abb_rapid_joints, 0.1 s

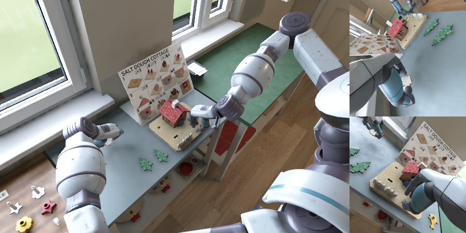R joints 132 39 -121 135 41 -77 103, 580 -73 79, 2 -9 -100, 100 7 1, 20, tips 22 38 153, 29 79 154, 6 78 154. L joints 95 52 -70 82 103 -60 -80, 827 283 42, 32 2 -95, 6 100 4, 25, tips 24 -27 133, 25 -89 136, 9 -56 80. Torso joints 394. Base. Camera 226 533 926, 42 -50 -75, -72 -69 6
T_ROB_R: MoveAbsJ [132.5,38.6,-120.9,135.1,41.3,-77.4,102.7], vmax, fine, tool0;
T_ROB_R: g_MoveTo 19.9;
T_ROB_R: Set_thumb [21.9,38.2,153.2];
T_ROB_R: Set_index [29.5,78.8,154.4];
T_ROB_R: Set_middle [5.9,78.1,154.2];
T_ROB_L: MoveAbsJ [95.1,52.0,-69.7,82.3,103.3,-60.0,-80.4], vmax, fine, tool0;
T_ROB_L: g_MoveTo 24.9;
T_ROB_L: Set_thumb [24.1,-27.0,133.5];
T_ROB_L: Set_index [24.8,-88.8,135.7];
T_ROB_L: Set_middle [8.8,-55.8,79.7];
Set_torso [393.9];
Set_base [0.0,0.0,0.0];

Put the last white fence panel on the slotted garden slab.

T_ROB_R: MoveAbsJ [132.0,36.2,-116.0,132.0,50.6,-75.7,105.6], vmax, fine, tool0;
T_ROB_R: g_MoveTo 20.0;
T_ROB_R: Set_thumb [21.8,37.9,153.2];
T_ROB_R: Set_index [29.5,78.5,154.2];
T_ROB_R: Set_middle [6.0,77.8,153.9];
T_ROB_L: MoveAbsJ [93.8,55.0,-69.1,89.0,101.7,-57.3,-85.6], vmax, fine, tool0;
T_ROB_L: g_MoveTo 9.5;
T_ROB_L: Set_thumb [24.1,-30.0,132.5];
T_ROB_L: Set_index [25.1,-84.7,134.5];
T_ROB_L: Set_middle [9.0,-54.8,80.8];
Set_torso [392.8];
Set_base [0.1,-0.1,0.0];
